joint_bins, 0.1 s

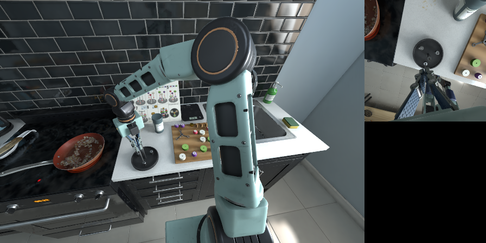R joints 3 30 51 104 -26 59 26, 405 280 170, 0 1 -100, 54 -84 0, 4. Torso joints 441. Base. Camera 3 123 669, 74 -11 -67, -14 -99 0

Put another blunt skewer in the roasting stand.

129 127 128 130 128 127 128 0 128 128 128 128
